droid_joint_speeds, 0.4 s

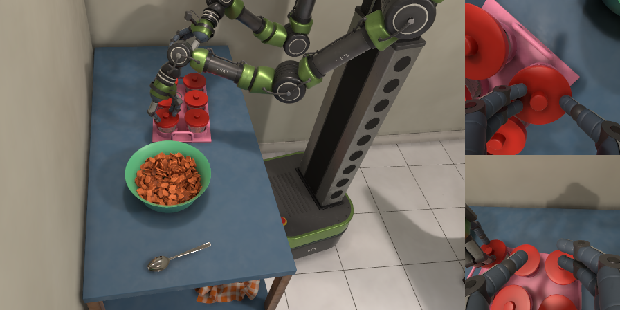R joints 12 -5 129 49 -85 73, 559 -213 1001, 77 1 -64, 0 -100 -1, 35, tips 0 -27 145, 12 26 146, -12 26 147. L joints -30 33 68 -27 -77 -129, 641 -53 871, -6 -5 -100, 94 35 -7, 41, tips 0 29 146, 12 -27 146, -12 -31 147. Torso joints 618. Base. Camera 886 944 1839, -31 -59 -75, -93 35 11

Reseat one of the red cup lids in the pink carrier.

[0.00, 0.00, 0.00, 0.00, 0.00, 0.00, 0.72, 0.000, 0.000, 0.000, 0.000, 0.000, 0.000, 0.000, 0.000, 0.000, 0.00, 0.01, 0.08, 0.01, -0.08, -0.04, 0.68, 0.000, -0.003, -0.002, 0.000, 0.000, 0.000, 0.000, 0.009, -0.001, 0.000, 0.000, 0.000, 0.000]
